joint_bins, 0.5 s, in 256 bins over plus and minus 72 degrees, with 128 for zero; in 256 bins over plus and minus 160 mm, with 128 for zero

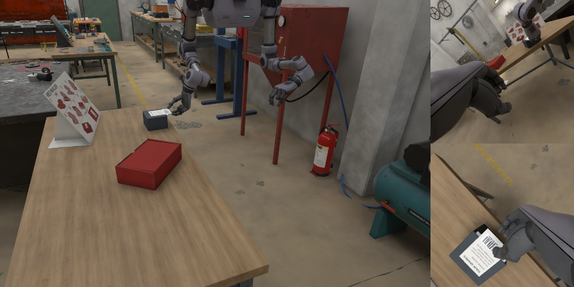R joints -38 -2 112 -26 -83 -98, 113 -391 861, 3 -86 -50, -26 48 -84, 32, tips 15 22 124, 23 70 125, 5 69 125, -11 41 66, -27 38 59. L joints -4 3 108 60 -92 -74, 370 109 924, 4 -34 -94, -10 94 -34, 30, tips 15 -24 125, 23 -70 125, 5 -69 125, -11 -40 66, -27 -38 60. Torso joints 598. Base. Camera 1649 -741 1447, -83 33 -45, 36 93 1

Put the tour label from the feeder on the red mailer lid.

128 134 127 133 128 130 45 128 133 128 128 123 128 128 122 128 128 128 128 128 128 128 128 128 128 128 128 128 81 128 128 128 128 128 128 128 128 128 128 128 128 128 128 128 128 128 128 128
